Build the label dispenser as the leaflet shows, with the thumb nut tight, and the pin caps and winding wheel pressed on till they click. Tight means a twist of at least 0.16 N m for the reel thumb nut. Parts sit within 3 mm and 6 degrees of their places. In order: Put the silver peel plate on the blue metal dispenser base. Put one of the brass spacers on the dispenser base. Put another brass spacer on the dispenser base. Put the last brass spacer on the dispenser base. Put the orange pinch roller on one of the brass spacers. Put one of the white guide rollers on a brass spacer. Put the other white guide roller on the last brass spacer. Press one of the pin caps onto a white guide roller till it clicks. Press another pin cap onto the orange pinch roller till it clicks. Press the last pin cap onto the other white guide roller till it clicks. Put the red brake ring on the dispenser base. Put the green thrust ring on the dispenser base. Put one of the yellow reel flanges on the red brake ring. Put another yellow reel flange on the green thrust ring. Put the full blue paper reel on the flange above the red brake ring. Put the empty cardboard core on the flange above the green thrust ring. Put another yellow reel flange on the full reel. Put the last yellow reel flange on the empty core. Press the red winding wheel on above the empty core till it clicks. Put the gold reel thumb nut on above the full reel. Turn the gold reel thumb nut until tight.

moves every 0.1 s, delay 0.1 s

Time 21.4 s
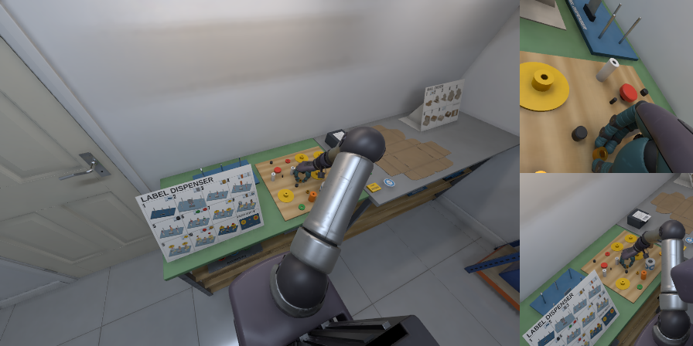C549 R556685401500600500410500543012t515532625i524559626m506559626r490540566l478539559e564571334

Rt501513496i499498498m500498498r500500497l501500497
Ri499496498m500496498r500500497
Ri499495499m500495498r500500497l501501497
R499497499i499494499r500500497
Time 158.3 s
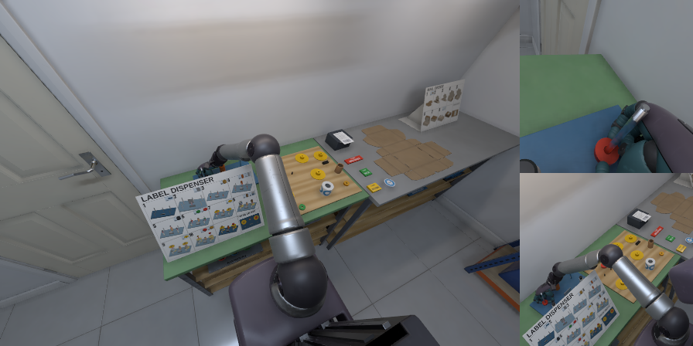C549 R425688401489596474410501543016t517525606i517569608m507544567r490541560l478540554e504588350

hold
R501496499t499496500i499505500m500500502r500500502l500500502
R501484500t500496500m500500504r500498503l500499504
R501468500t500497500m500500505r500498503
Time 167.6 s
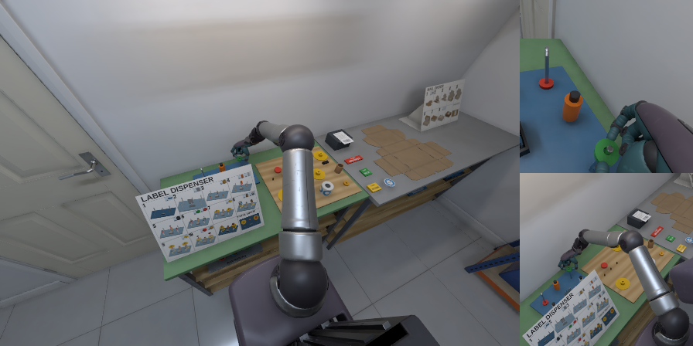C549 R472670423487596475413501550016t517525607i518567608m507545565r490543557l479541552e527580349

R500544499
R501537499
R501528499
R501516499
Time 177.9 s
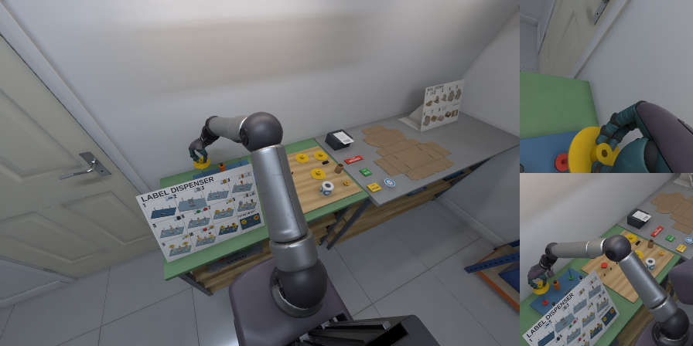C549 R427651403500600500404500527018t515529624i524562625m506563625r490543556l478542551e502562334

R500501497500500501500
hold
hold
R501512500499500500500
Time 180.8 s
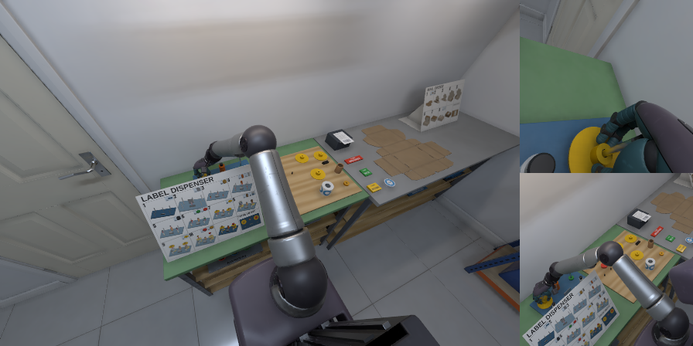C549 R425680401500600499404500526024t514526624i524565625m506566626r490543556l478542551e500576344

Rm500501500r500499504l500499503
R501497500t501496500i500505500m500504500r500497505l500499503
R501485500r500499506l501498505
R501470500l501499503
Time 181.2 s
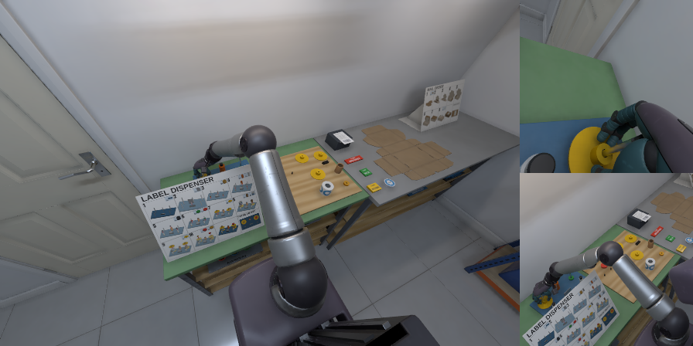C549 R425680401500600499404500526029t514525624i524569625m506569626r490541560l478541553e500576344

R501453499r500501503l500500503
R503443499r500500502l500500502
R511442502500502500500r500500502
R522449506499504500500
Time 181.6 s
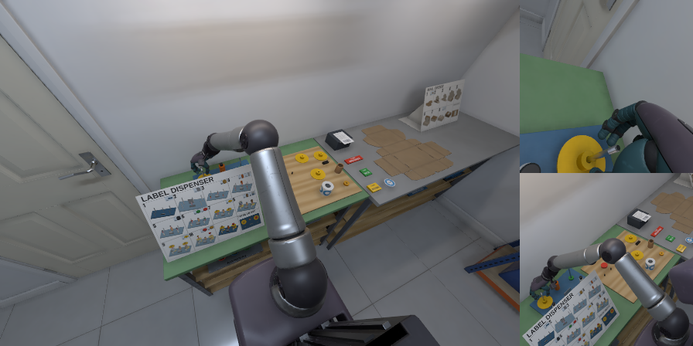C549 R426666401500600500404500526035t515522624i524572625m506572626r490541564l478540558e501569339

R538464512499507500500l500500501e516478487
R551478516500509500500
R559490518500511500500
R563497519500512500500l501499501
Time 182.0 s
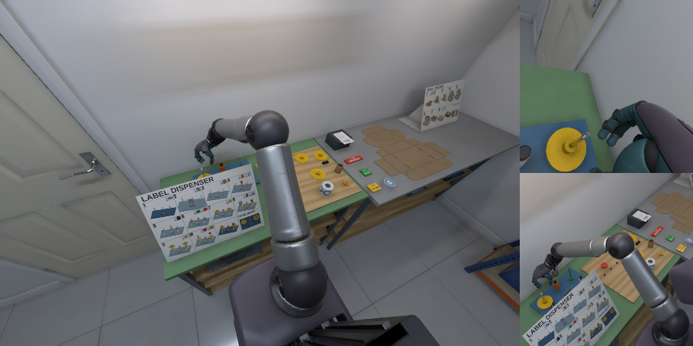C549 R436652405500600499406500533035t515522624i524572625m506572626r490541566l478540559e507560334

R563501519500512500500
R563503520500512500500
R563504519500512500500
R563506519500512499500
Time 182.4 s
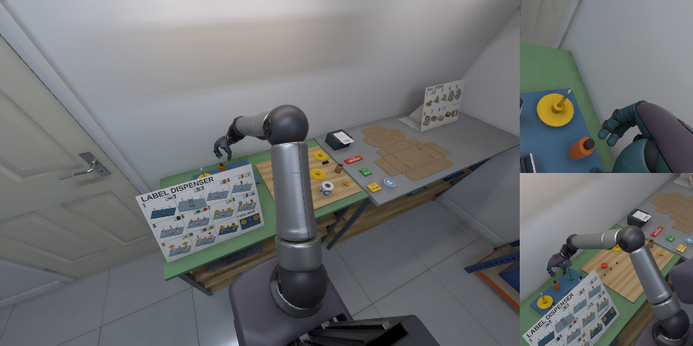C549 R458652412500600499412500547035t515522624i524572625m506572626r490541566l479539560e517557333

R563507519500512499500
R563507519500512500500
R563508519500513500500
R562508519500513500500
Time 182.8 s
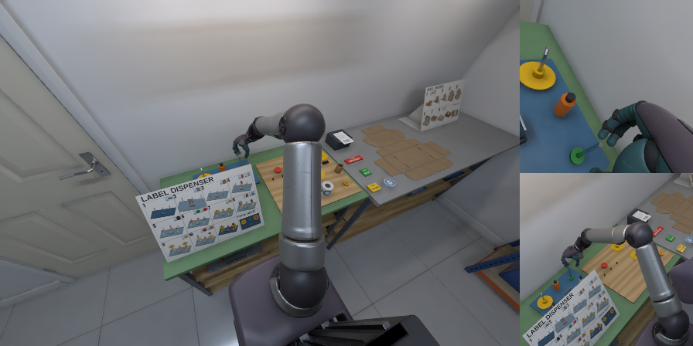C549 R480654419500600499419500559035t515522624i524572625m506572626r490541566l479539560e526557334

R562508519500512500500e518507505
R562508519500512500500
R562509519500512500500
R562509519501512499500
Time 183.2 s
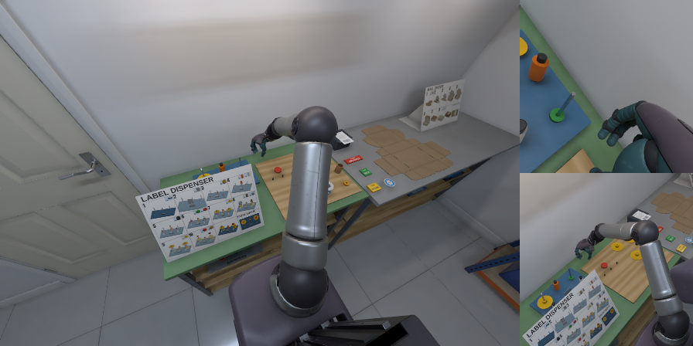C549 R502658426499600499429500571035t515522624i524572625m506572626r490541566l479539560e533559335

R562509519501512499500
R562509519501512500500
R561509519500512500500
R561509518500512500500
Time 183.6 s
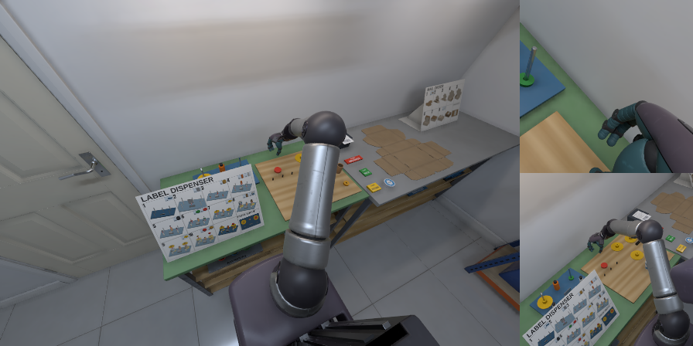C549 R524661434500600500441500581035t515522624i524572625m506572626r490541566l479539560e540564338

R561509518500512500500
R561509518501512500500
R561509518501512499500
R559509518501512499500
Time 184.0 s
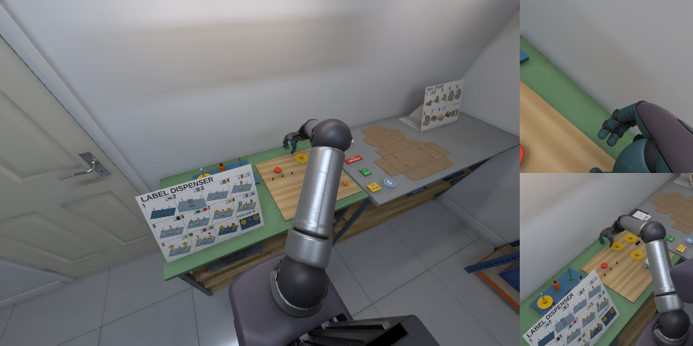C549 R545665441499600499453500588035t515522624i524572625m506572626r490541566l479539560e547571342

R549509515500510500500
R537509511500507500500
R521506506
R510502502501502499500
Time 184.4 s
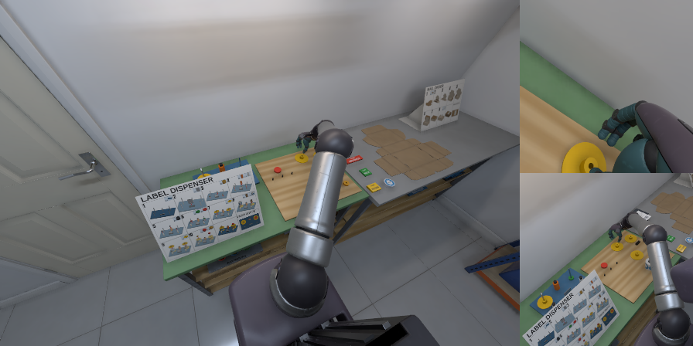C549 R563668447499600499464500593035t515522624i524572625m506572626r490541566l479539560e553581345

hold
hold
R499499498500500500500
R499501498
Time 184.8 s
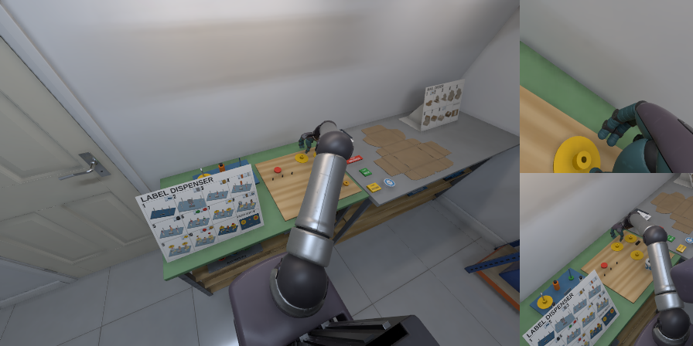C549 R566669448500600500466500594035t515522624i524572625m506572626r490541566l479539560e554582345

R499510499
R499520499
R499528499
R499531499m500499500
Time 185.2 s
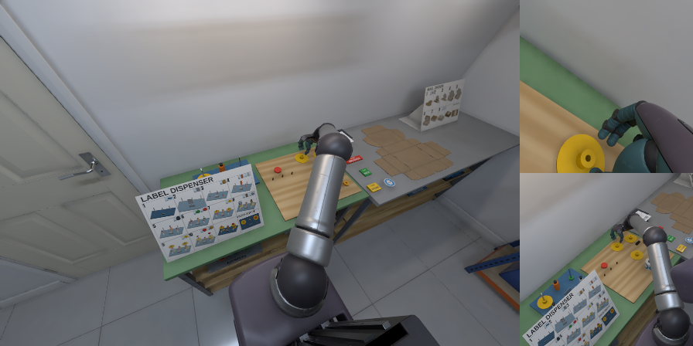C549 R566674448500600500466500594035t515522624i524572625m506572626r490541566l479539560e554584346

R499527499t500504500i499498500m500497499l500500499
R499520499t500503500i500497500m500497500l500501500
R499510499t500504499m500498499l500500499
Rt500499500i500499500m500501500l500500501
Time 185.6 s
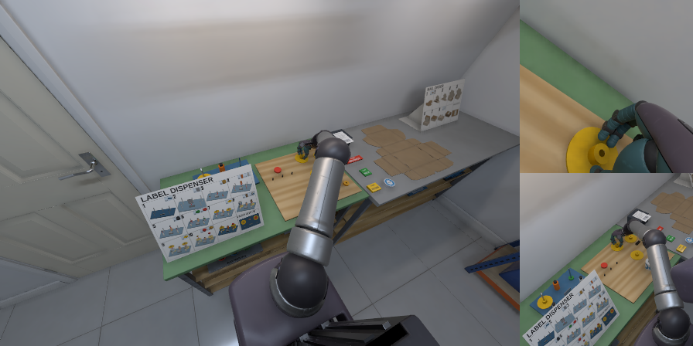C549 R566683447500600500466500594030t515524624i524570625m506569625r490541566l479539559e555590348

Rt500504499i499498499m500498499l500500499
Rt500502501i500495500m500496501l500500501
R500499499t500509500i500496500m500491500
Rt500502501i500497501m500496501
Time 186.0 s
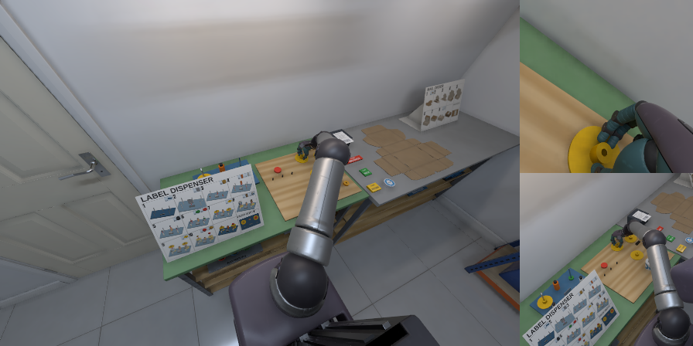C549 R565683447500600500466500594024t515527624i524566625m506566625r490541566l479539560e555590348

Rt500499500i500496500m500498500
Ri500495500m500500499
Rt500505499i500499499m500497499l500500499
R499497498t501511497i499498499m500495498r500500498l500500498
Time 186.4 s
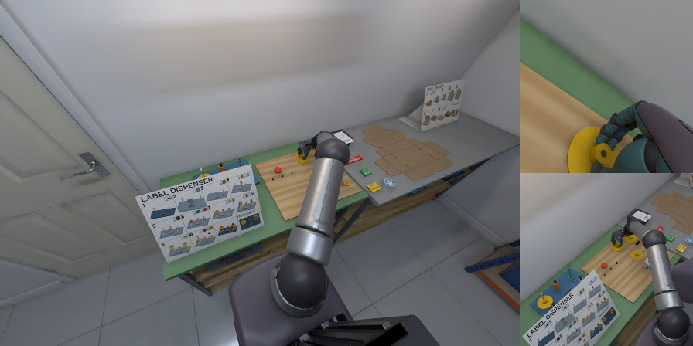C549 R566683448500600500466500594021t515527624i524563626m506564625r490541566l479539560e555591348

R494488497500499500500t501510498i499499499m500496499r500500497l501500497
R486477496500497500500t500507499e489482497
R470471492500494500500t500507498i500497499m500496498r500500497l501500497
R455471487500490500500t500509498i500496499m500495498r500500497
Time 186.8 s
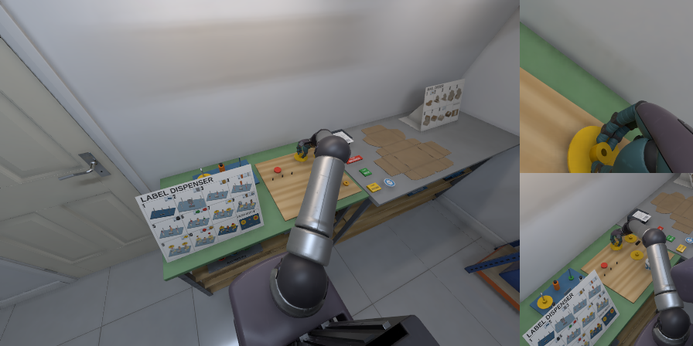C549 R563679447500600500464500593019t515529624i523564625m506563625r491540563l479539557e554588347

R445473484500488500500l500500498
R440474483500487500500i499496499r499500497l500500498
R439476483500487500500m500495498l500501498
R439476483500487500500t500510497i499495499m500494498r500501497l500501498
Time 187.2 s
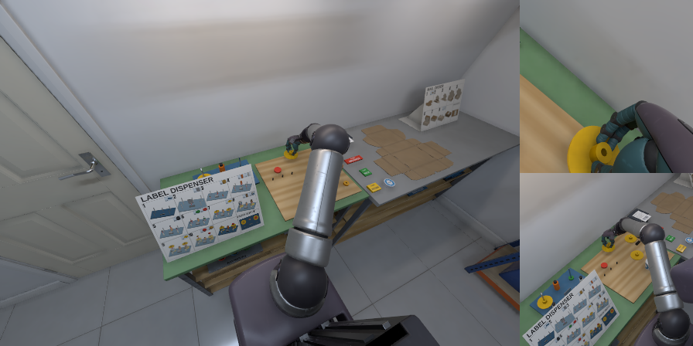C549 R544670442500600500451500587019t515530624i524564625m506563625r490540559l479539554e548576344

R439477483500487500500t501511497r500501498l500501498
R439476484500487500500r500501498l500501498
R439477484500487500500r500501499
R439477483500487500500t500511497m499493497l500501499
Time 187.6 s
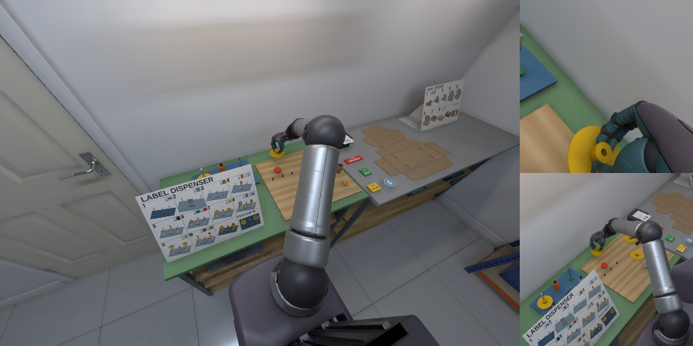C549 R522662436500600500438500578018t516530624i524564625m506563625r490541557l478541552e541567340

R438478483499486501500t500512497i499494498r500501499
R439479483499486501500
R439481483500487500500r499501499
R438483483500487500500
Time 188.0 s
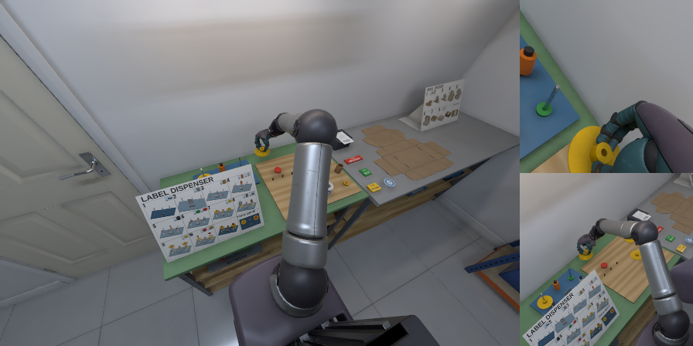C549 R501655431500600500426500567018t515530624i524563625m506562625r490542556l478541551e534562338

R437487483500487500500e473496498
R440493484500487500500e475500500
R452503486500489501500e480504504
R467511490500492501500e488508506
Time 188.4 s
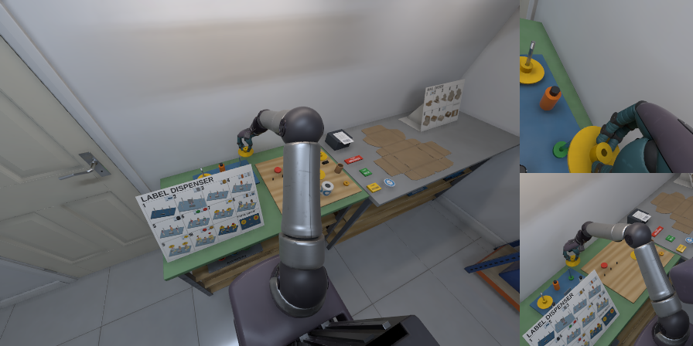C549 R479651425500600500416500554018t515530624i524563625m506562625r490543556l478541551e525560336

R484512494e494507506
R493507497e498505504
Re500502502
hold
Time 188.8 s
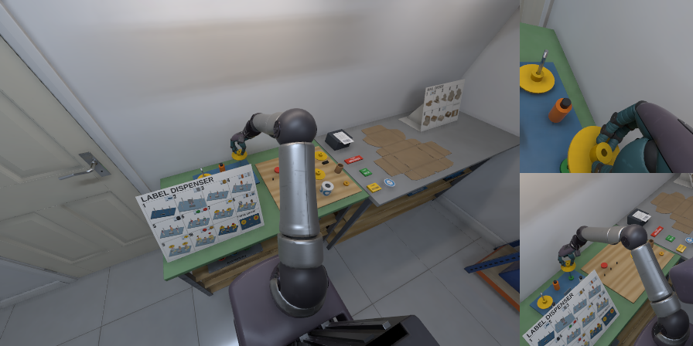C549 R473654423500600500413500550018t515530624i524563625m506562625r490543556l478541551e522562338

hold
R501512500
R501525500499500499500
R501537500
R500541500
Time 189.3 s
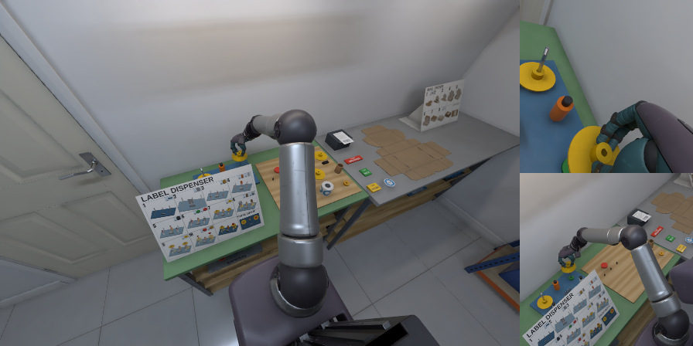C549 R473658424500600499414500550018t515530624i524563625m506562625r490543556l478541551e522563340

R501542499
R501541499
R501535499
R500527499
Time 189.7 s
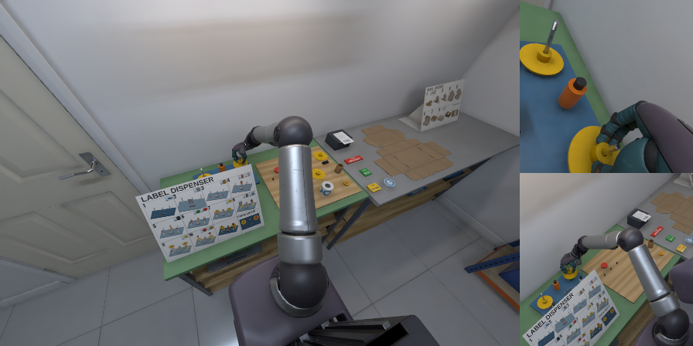C549 R473673424500600499413501550018t515530624i524563625m506563625r490543556l478541551e523571345

R500515498
hold
R501501499
hold
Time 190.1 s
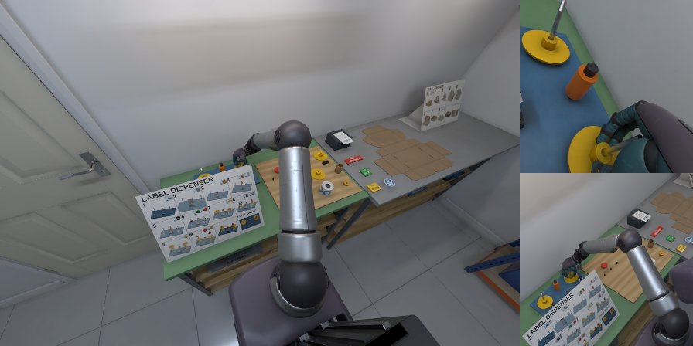C549 R473680423500600499413501550018t515530624i524563625m506562625r490543556l478541551e524575347

hold
Rt501509497i499496499m500495498
Rt500503500i500499500m500498500
Rt500499500i500501500m500501500
Rt500497500i500503500m500503500
Rt500497500i500503500m500503500
hold
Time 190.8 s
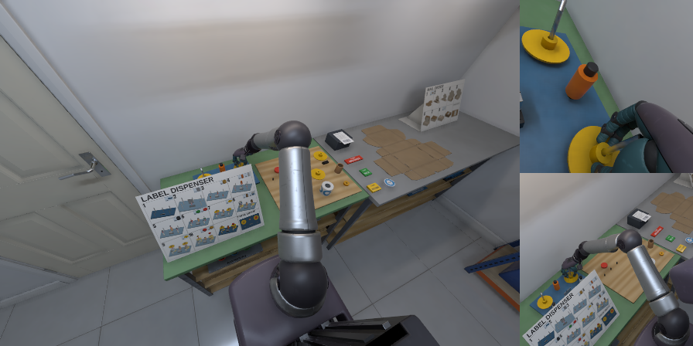C549 R473680424500600499413501550023t515527624i524566625m506565625r490543556l478541551e524575347

Rm500502500r500499502l500499501
Rr501497503l501497503
R500497499t500495500i500505500m501506500r500498506l501498505
R500484499t500484500i500517500m501517500r500499504
R500468499t500480500i500520500m500520500r500500503
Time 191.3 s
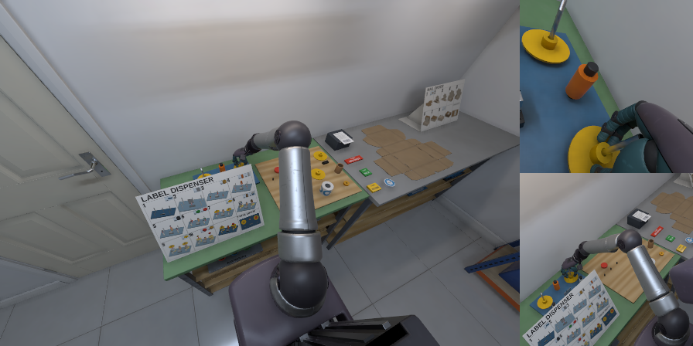C549 R473680423500600499413501550028t515525625i524568625m506568625r490540559l479539554e524575347

R501451499m500515500r500500502l500500502
R503442498500501500500r500500502
R514444495500503500500r500500502l500500502
R528452490500505500500r500500502
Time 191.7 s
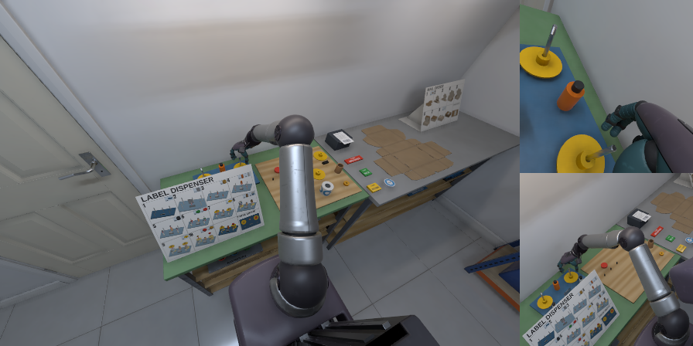C549 R473666423500600499414501550067t515506625i524588625m506588625r490540563l478539557e523567342

R545468484500509500500r500500502l501500502
R557482480500511500500r500500502
R563493478500512500500e524477474
R564499477500512500500
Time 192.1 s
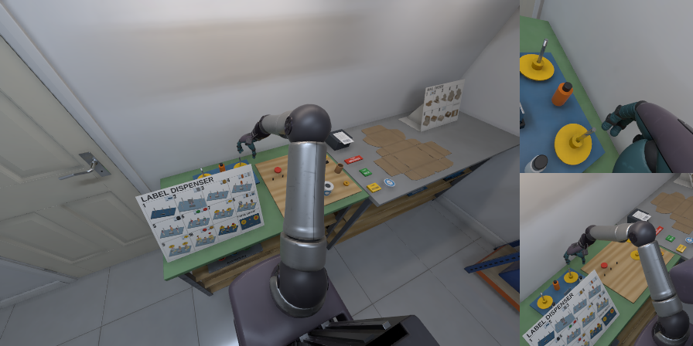C549 R486653419500600499419500558068t515505625i524588625m506588625r490540565l479539559e529556333

R564502477500513500500
R564504477500513500500
R564505477499513500500
R564506477499512500500
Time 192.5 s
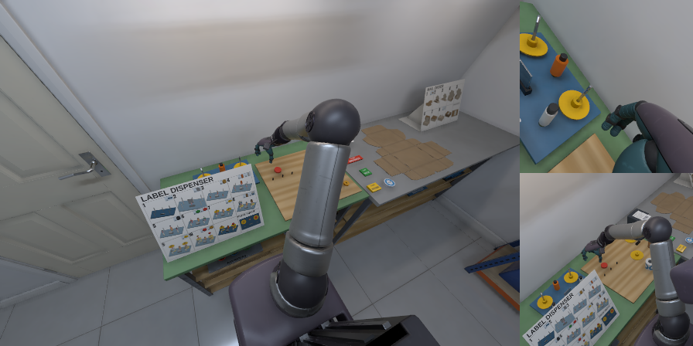C549 R509653412500600500429500570068t515505625i524588625m506588625r490540566l479539560e538549324

R564507477500512500500
R564507477500513499500
R564508476500513499500
R563508476500513500500
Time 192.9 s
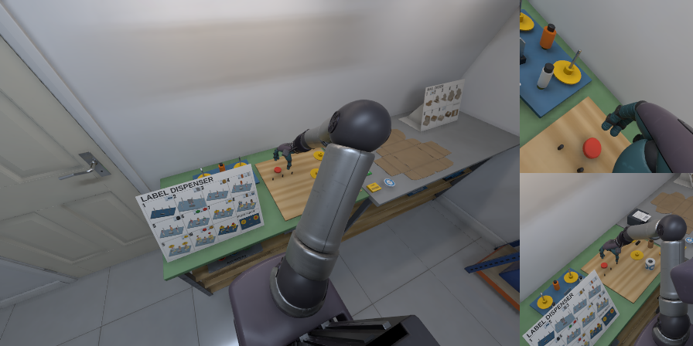C549 R532656404500600500440500580068t515505625i524588625m506588625r490540566l479539560e547547317

R563509477500512500500
R563508477500512500500
R563509477500512500500
R563509477500513500500
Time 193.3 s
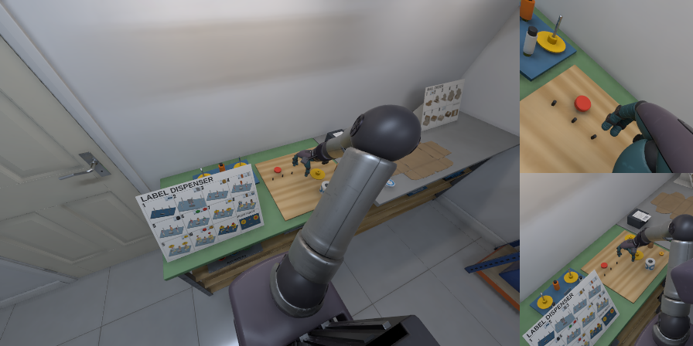C549 R554659396500600500453500588068t515505625i524588625m506588625r490540566l479539560e555546312

R563509477500513499500
R560509478500512499500e518505492
R551510481500510500500
R539510485500508500500
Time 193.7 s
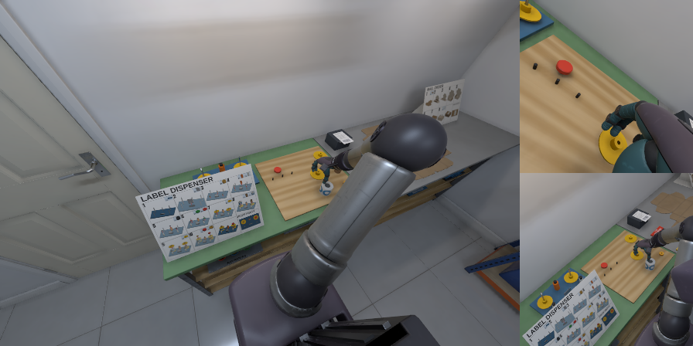C549 R576662389500600500468500595068t515505625i524588625m506588625r490540566l479539560e563548307

R523507491
R510503495
hold
hold
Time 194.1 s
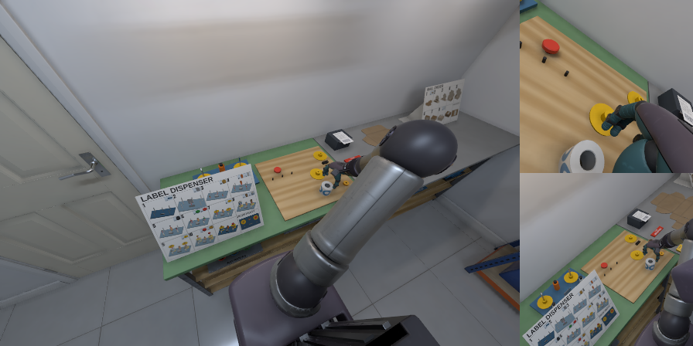C549 R586665385499600500474500597068t515505625i524588625m506588625r490540566l479539560e567550307

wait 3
R498499499
hold
R498499499
hold
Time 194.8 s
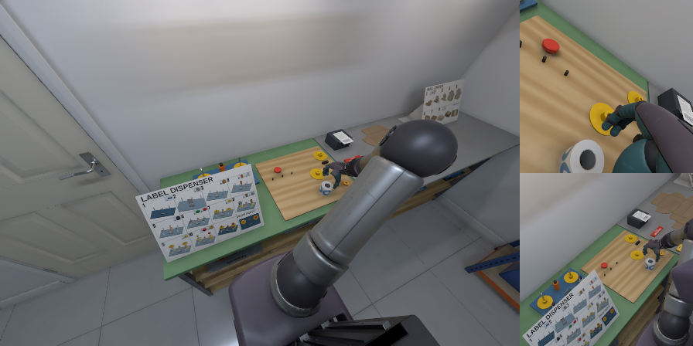C549 R586665385500600500474500597068t515505625i524588625m506588625r490540566l479539560e567550306

hold
hold
R499511498
R499522498
R499532498
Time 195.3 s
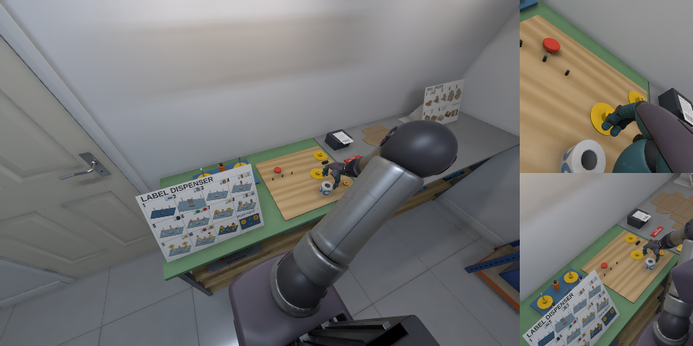C549 R586667385500600500474500597068t515505625i524588625m506588625r490540566l479539560e568550307

R500534498t500504500i500497500m500497500
R500529498
R499522499t500503500
R499512499t500505500i500497500m500497500r500500499l500500499
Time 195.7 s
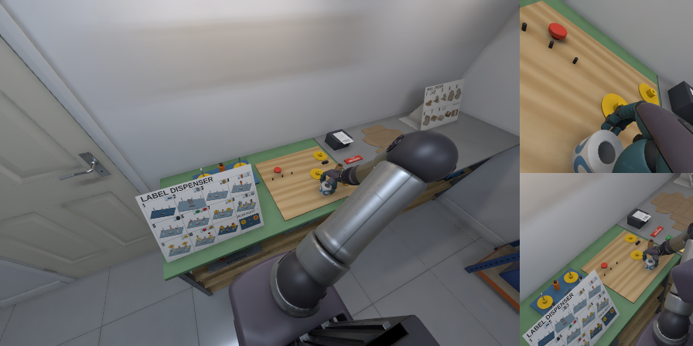C549 R586678385500600500474500597063t515508625i524586625m506586625r490540566l479539560e575557309

R499505499t500501500i500499500m500499500r500500501l499500500
Rt500499500i500501500r500500501l500500501
Rt500504500i500495500m500495500l500500501
Rt500504500i500495500l501500500
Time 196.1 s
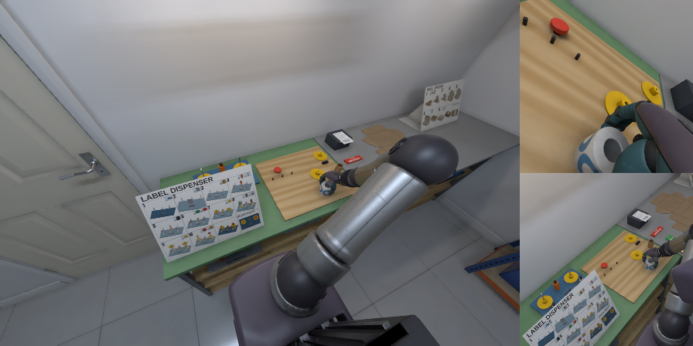C549 R586681385500600500474500597060t515509625i524585625m506584625r490540567l478539560e577559309

Ri500495500m500495500r500500499
Rt500500499i500499500m500499500
Rt500507499i500497500m500497499r500500498l500500499
Rt501515498i499494499m500493498r500500497l500500497
Rt501520498i499491499m500491498r500500497
Rr500500497l501500497
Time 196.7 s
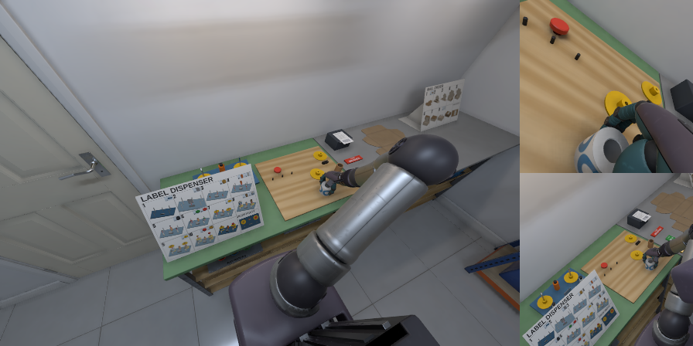C549 R586681385500600500474500597052t515513624i524580625m506580625r490540565l479539559e577559309

R499497499t501519497i499490499m500490498r500500497l501501497
R495485500500499500500m500489498r500500497
R487473501500498500500t501519497r500500497l500500498
R470467503500495500500r500501497l500500498
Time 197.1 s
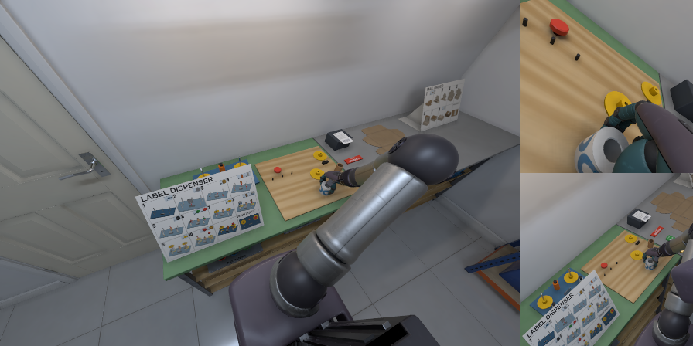C549 R585679384500600500474500597051t515514624i524580625m506580625r490540561l479540555e576558309

R453469504500492500500
R441475505500489500500
R436479506500488500500m500490498r499501498l500501499
R434483506500487500500e471486504
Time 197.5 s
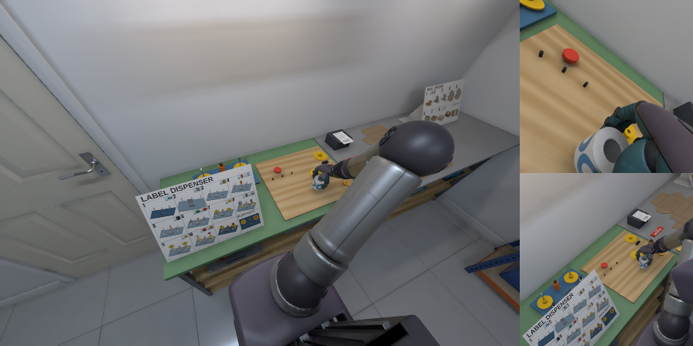C549 R572669386500600500466500594051t515513624i524579625m506580625r490541558l479540553e566550308

R433485506500487500500e471488505
R433486507500488500500r500501499l500501499e472490506
R433487507500488500500e474492506
R433488506500488501500e475494507
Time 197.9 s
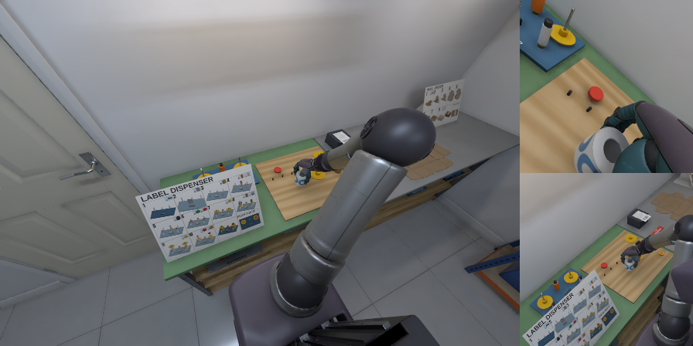C549 R549664389500600500452500588051t515513624i524579625m506580625r490542557l478541552e556545309

R433488506500487501500
R433488506500487501500
R433488506501487500500
R433489506501488500500
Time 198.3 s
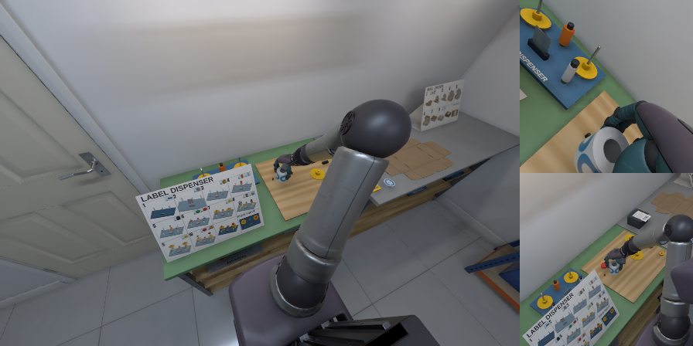C549 R525660391500600499439500579051t515513624i524579625m506580625r490542556l478542551e547544312

R433489506501488500500
R433489506500488500500
R433490506500487500500
R434490507500487501500
